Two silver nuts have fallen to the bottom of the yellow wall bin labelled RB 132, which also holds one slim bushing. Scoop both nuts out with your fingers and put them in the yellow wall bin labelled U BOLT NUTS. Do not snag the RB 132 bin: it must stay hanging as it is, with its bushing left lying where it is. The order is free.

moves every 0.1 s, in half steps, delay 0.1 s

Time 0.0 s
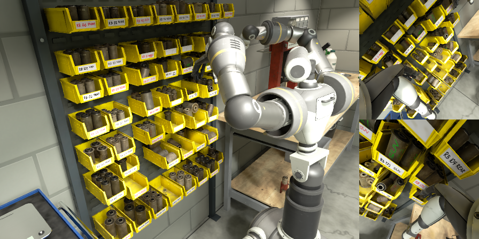C523 R573574604500600500444500583080t513490603i518589604m503590605r489590602l476588586e665542596 L529565498500600500556500417081t513510603i518411604m503411605r489410602l476412586e544569416

hold
Lm500501500
Li498500500m500516499r500509501l500502501
Li496500500m500537488r500536496l502520506
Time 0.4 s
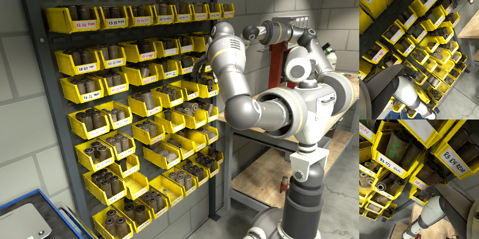C523 R573574604500600500444500583080t513490603i518589604m503590605r489590602l476588586e665542596 L529565498500600500556500417081t513510603i518411604m503411605r489410602l476412586e544569416

Li496500500m501547468r502554473l505545497
Li497500500m502536463r502545457l506552473
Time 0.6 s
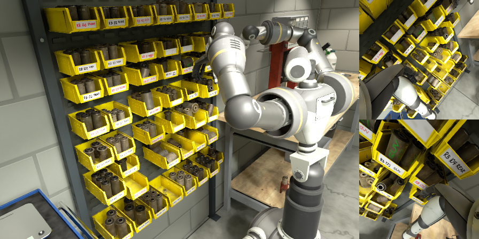C523 R573574604500600500444500583080t513490603i518589604m503590605r489590602l476588586e665542596 L529565498500600500556500417074t513510603i515411604m503438599r489434602l477424590e544569416

Lm501516473r502521461l504533460
Lm501504488l502511468
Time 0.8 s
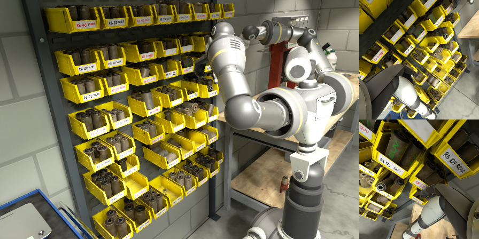C523 R573574604500600500444500583080t513490603i518589604m503590605r489590602l476588586e665542596 L529565498500600500556500417062t513510603i513411604m505462572r491466570l482465574e544569416

Lm500501494l500500487
Lm500500496r500499496l500500496
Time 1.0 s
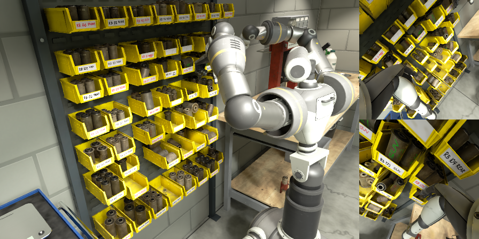C523 R573574604500600500444500583080t513490603i518589604m503590605r489590602l476588586e665542596 L529565498500600500556500417061t513511603i513411604m505463566r491467559l482468553e544569416

L499504511t500497501i500503501m500500497
L499512526501500503500t500493501i500507501l500499498
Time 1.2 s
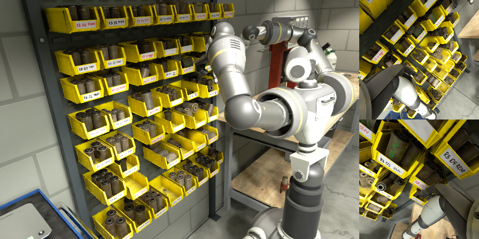C523 R573574604500600500444500583080t513490603i518589604m503590605r489590602l476588586e665542596 L529565499500600500556500417061t513511603i513411604m505463563r491466557l482468551e544569416

L497520547504498506500t500490501i500510501
L495530571505498507500t500489500i500510500
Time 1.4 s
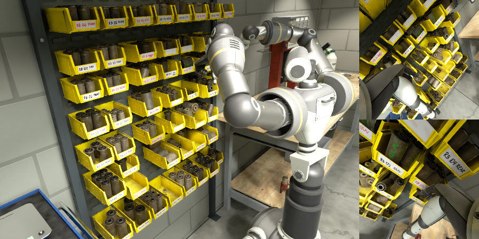C523 R573574604500600500444500583080t513490603i518589604m503590605r489590602l476588586e665542596 L528567502499600501557502418054t513506604i513417605m505463563r491466556l482467550e544568417

L495536584505498509500t500489500i500510500
L495538589505498509500t500489500i500510500
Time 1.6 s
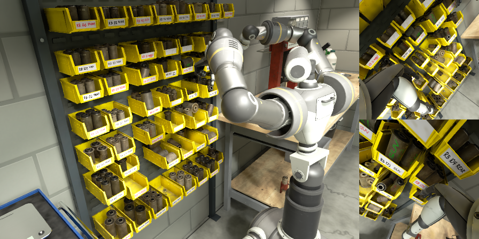C523 R573574603500600500444500583080t513490603i518589604m503590605r489590602l476588586e665542596 L528570511496600502557505418043t513499604i513423605m505463562r491466555l482467550e543565419

L495538589505498509500t500489500i500511500
L495536589506498510500t500489500i500511500
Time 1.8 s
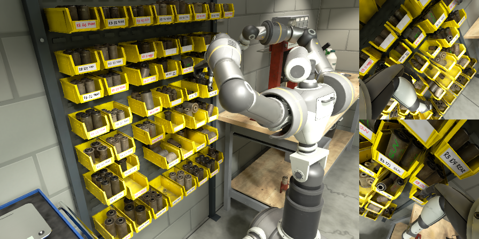C523 R573574604500600500444500583080t513490603i518589604m503590605r489590602l476588586e665542596 L527575521492600504558508419034t513492605i513429605m505463562r491466555l482467550e542559423

L495538589506498510500t500490500i500505500
L494538590506498510500i500505500
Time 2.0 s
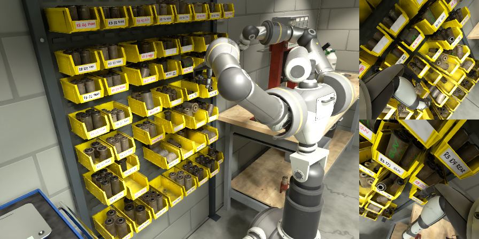C523 R573574603500600500444500583080t513490603i518589604m503590605r489590602l476588586e665542596 L526579531488599505558511419024t513486605i513436605m505463562r491466555l482467550e541552429

L494536590506498510500t500498500i500504500
L495536589506498510500t500501500i500501500
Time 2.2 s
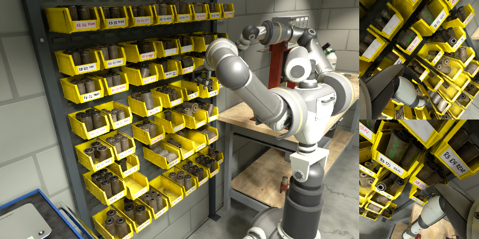C523 R573574604500600500444500583080t513490603i518589604m503590605r489590602l476588586e665542596 L525583541485599507558515420019t513482605i513438605m505463562r491466555l482467550e541545437

L495538589506498510500t501491498i501510498m500500499r500500499l501500499e477472591
L494538590506498510500t500499500i499501500m500501500r500501500l501500500e454500596
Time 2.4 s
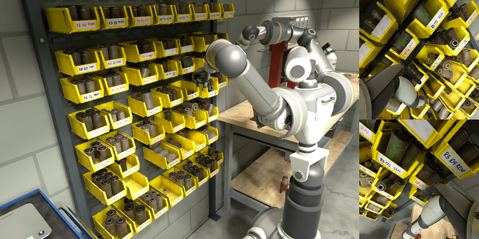C523 R573574604500600500444500583080t513490603i518589604m503590605r489590602l476588586e665542596 L525587550481598508558518421019t513482605i513439605m505463562r491466555l482467550e541539447

L491538589506498510500t500494499i500506499m500500499r500500499e448516595
L493536585506498510500t499503501i499497501m500500501r500500501e451524592
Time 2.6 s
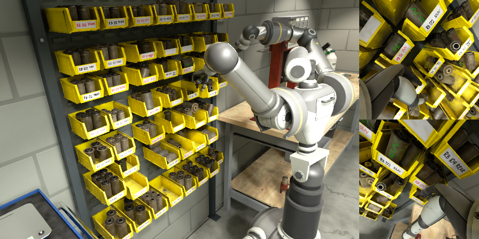C523 R573574604500600500444500583080t513490603i518589604m503590605r489590602l476588586e665542596 L524591561477597510558522421012t513478604i513443605m505464562r491466555l482467549e536538457

L496528569505498507500e461526577
L497520547505500504500e477518553
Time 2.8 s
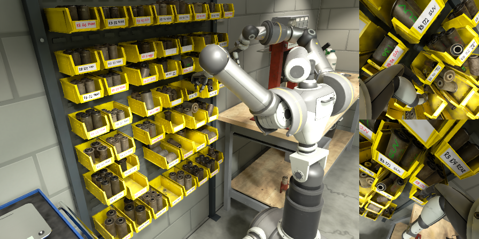C523 R573574604500600500444500583080t513490603i518589604m503590605r489590602l476588586e665542596 L523596571474596512558526423014t513479604i513442605m505464562r492466556l482467550e529542472

L499512526503500504500e491506529
hold
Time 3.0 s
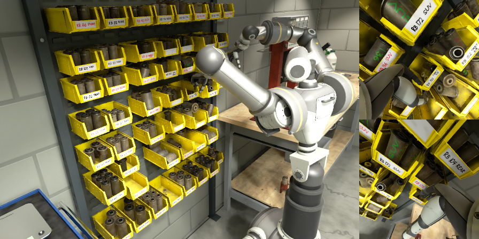C523 R573574604500600500444500583080t513490603i518589604m503590605r489590602l476588586e665542596 L523597574473595513557527423015t512480605i513441605m505464563r492466556l482467550e528543474

hold
L500500500
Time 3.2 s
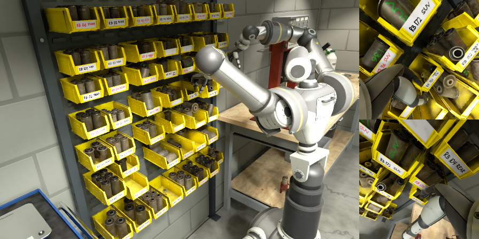C523 R573574604500600500444500583080t513490603i518589604m503590605r489590602l476588586e665541596 L523597575472595513557527423016t512480605i513441605m505464563r492466556l482467550e528543476

hold
L497502507501502503500e495508506
L491504520501504507500e486518515
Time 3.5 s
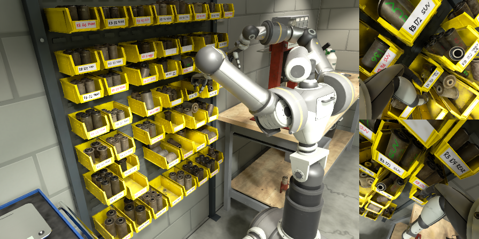C523 R573574604500600500444500583080t513490603i518589604m503590605r489590602l476588586e665542596 L523597575472595513557528423016t512480605i513441605m505464563r492466556l482467550e528543476

L480506533503506512500e485520526
L473508543504508515500e487516532
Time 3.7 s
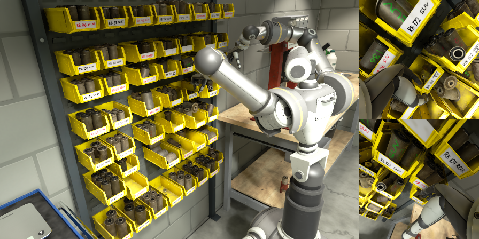C523 R573574603500600500444500583080t513490603i518589604m503590605r489590602l476588586e665542596 L522598577470594514555529422016t512480605i513441605m505464563r492466556l482467550e526545477

L473508543504508515500e483524532
L470506539504506515500e483526527
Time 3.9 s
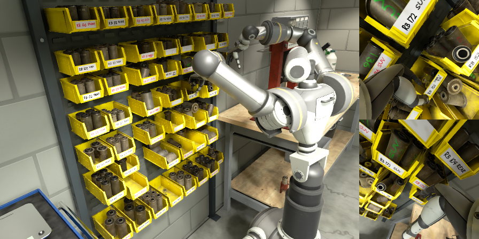C523 R573574604500600500444500583080t513490603i518589604m503590605r489590602l476588586e665542596 L519598581465592516551533421016t512480605i513441605m505464563r492466556l482467550e525546481

L468506535501504512500
L469508532500504509500e492516525
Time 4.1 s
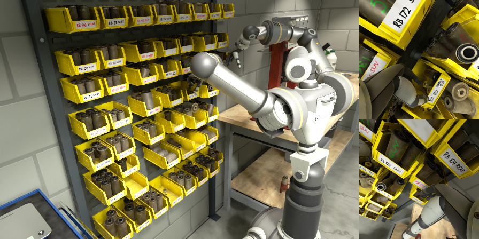C523 R573574603500600500444500583080t513490603i518589604m503590605r489590602l476588586e665542596 L515599586460590518548537420016t512480605i513441605m505464563r492466556l482467550e523549484

L473510525494500508500e490520526
L473516518486494507500e494516535
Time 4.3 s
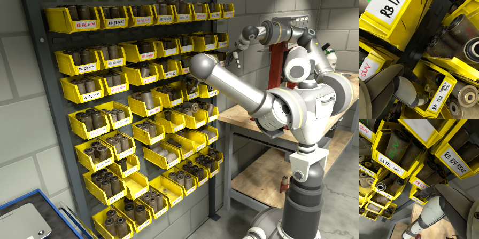C523 R573574604500600500444500583080t513490603i518589604m503590605r489590602l476588586e665542596 L512600590457589519545539419016t512480605i513441605m505464563r492466556l482467550e522551487

L478522514478492500500e496518540
L487524509474492494500e497518539
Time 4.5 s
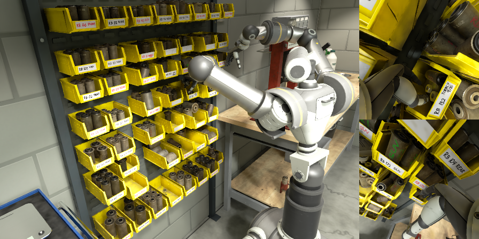C523 R573574603500600500444500583080t513490603i518589604m503590605r489590602l476588586e665542596 L509601591455588513546535418016t512480605i513441605m505464563r492466556l482467550e522553491

L493524505472494489500e497518534
L497520501473496487500e498516528
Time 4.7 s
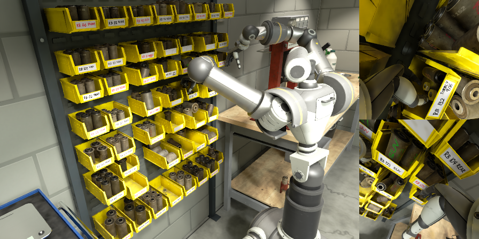C523 R573575604500600500444500583080t513490603i518589604m503590605r489590602l476588586e665542596 L507604592457590502549526417016t512480605i513441605m505464563r492466556l482467550e521555495

L499520497479498488500e499510520
L500516500486500491500
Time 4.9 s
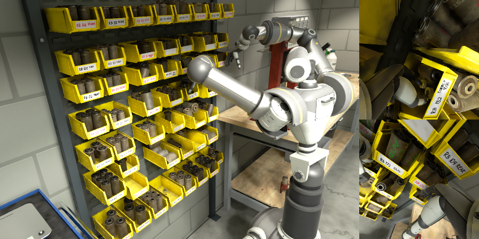C523 R573574603500600500444500583080t513490603i518589604m503590605r489590602l476588586e665542596 L507607592461592492551515415016t512480605i513441605m505464563r492466556l482467550e521557498

L500510500491502496500
L500506500496500498500
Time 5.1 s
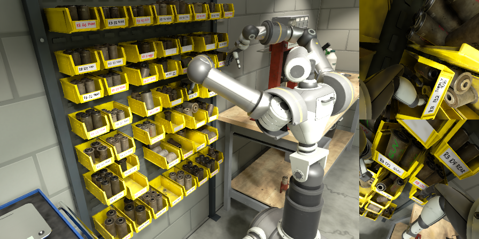C523 R573574604500600500444500583080t513490603i518589604m503590605r489590602l476588586e665541596 L507609592465593487552508415016t512480605i513441605m505464563r492466556l482467550e521557500

hold
hold
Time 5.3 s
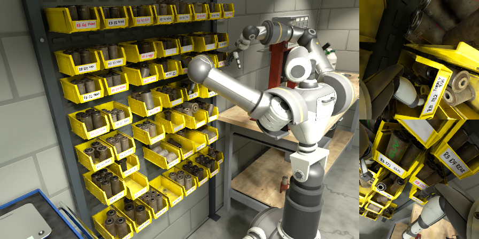C523 R573574604500600500444500583080t513490603i518589604m503590605r489590602l476588586e665542596 L507609592465593486552506415016t512480605i513441605m505464563r492466556l482467550e521557500

Lt500498500
L499502497t500495500i500504500
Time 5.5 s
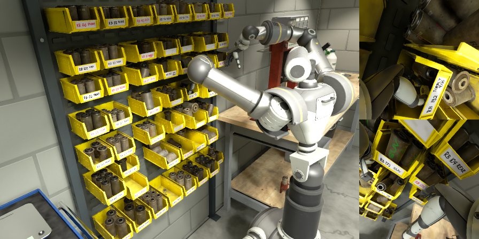C523 R573574604500600500444500583080t513490603i518589604m503590605r489590602l476588586e665542596 L507609592465593486552506415016t512480605i513441605m505464563r492466556l482467550e521557500

L499506497498500499500t500493500i500505500
Li500505500
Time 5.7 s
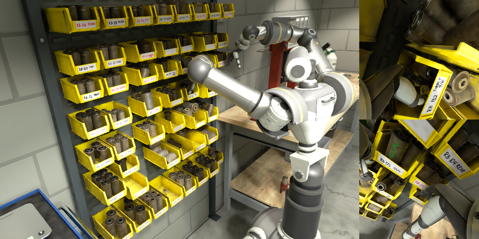C523 R573574604500600500444500583080t513490603i518589604m503590605r489590602l476588586e665542596 L507609592465593486552506415014t512479605i513442605m505464563r492466556l482467550e521557500

Lt500498499i500503499
Lt501493498i501508498m500500499r500500499l500500499
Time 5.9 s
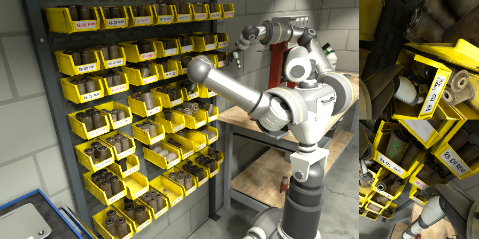C523 R573574604500600500444500583080t513490603i518589604m503590605r489590602l476588586e665542596 L507610591466593485552505415010t512476605i513443606m505464563r492466556l482467550e521557500

L500500500502500501500t502488496i502512496m500500497r500500497l500500498
L500492500507500503500t502486496i502513496
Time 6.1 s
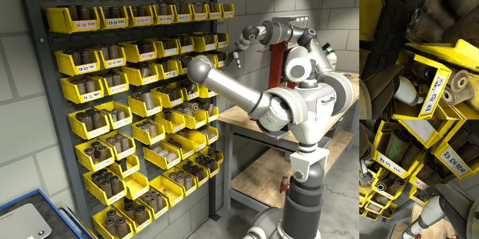C523 R573574604500600500444500583080t513490603i518589604m503590605r489590602l476588586e665542596 L507610591466593485552505415010t512476605i513444605m505464563r492466556l482467550e521557500

L502482501513500506500t502486496i502513496m500500497l501500498
L502474501522502510500m500500497r500500498l501500498
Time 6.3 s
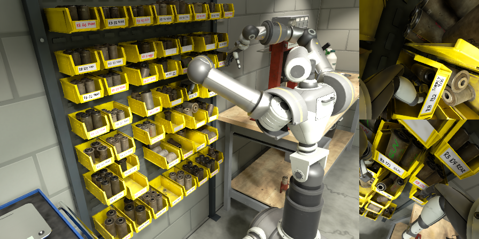C523 R573574604500600500444500583080t513490603i518589604m503590605r489590602l476588586e665542596 L507610591465593487552508415009t513475604i513445605m505463560r492466554l482467548e521557500

L504474502527502513500r500500498
L506478501528502511500m500500497r500500498l500500498
